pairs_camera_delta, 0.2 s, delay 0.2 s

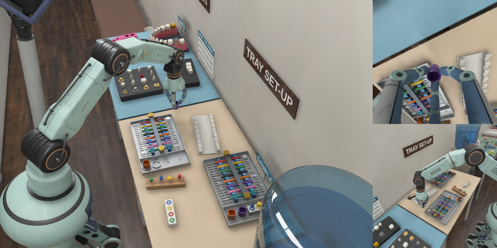R -49 -98 1711, 3 73 68, 80 39 -46, 25, tips 0 -22 146, 16 9 146, -18 10 146. Base. Camera 1168, -2 -74 -67

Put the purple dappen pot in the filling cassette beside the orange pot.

position x=-22 y=+36 z=-87 rotation rx=+0.2 ry=+1.3 rz=+1.9 grip=-15 thumb thumb_x=+0 thumb_y=+8 thumb_z=-3 index index_x=-10 index_y=-6 index_z=-5 middle middle_x=+10 middle_y=-6 middle_z=-5 | base forward=+0 left=+0 turn_left=+0.0
